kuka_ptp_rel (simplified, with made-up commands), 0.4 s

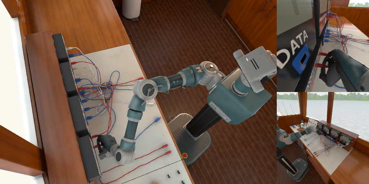R joints 96 22 -124 66 -112 92 -4, 687 -265 881, 50 -26 -83, -45 -89 1, 2, tips 15 36 106, 18 60 108, 7 45 63, -10 43 56, -22 42 51. Torso joints 647. Base. Camera 740 -7 1985, -35 -30 -89, -77 64 8

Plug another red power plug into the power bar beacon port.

PTP_REL {A1 4.20, A2 2.71, A3 0.74, A4 11.21, A5 1.14, A6 5.10, A7 5.39}
GRIP(10.2)
SET_thumb({thumb_x 1.0, thumb_y -9.4, thumb_z 1.3})
SET_index({index_x -1.0, index_y 6.6, index_z -0.7})
SET_middle({middle_x 0.0, middle_y -1.0, middle_z 4.1})
SET_ring({ring_x 0.1, ring_y -2.1, ring_z 3.1})
SET_little({little_x 0.8, little_y -1.0, little_z 3.1})
